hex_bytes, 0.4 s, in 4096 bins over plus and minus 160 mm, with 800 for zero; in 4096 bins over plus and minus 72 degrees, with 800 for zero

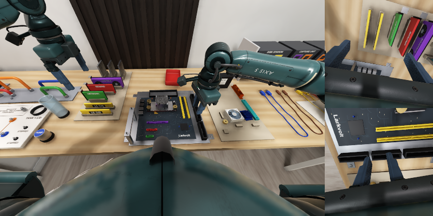R 146 343 290, 0 100 1, -19 -1 98, 30. L -318 235 354, 0 100 0, -3 0 100, 110. Base. Head 0 50. Camera 427, 0 77 64, 100 0 0

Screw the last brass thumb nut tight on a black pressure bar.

5FE726894802802638B90800800800800800800000800800800800800
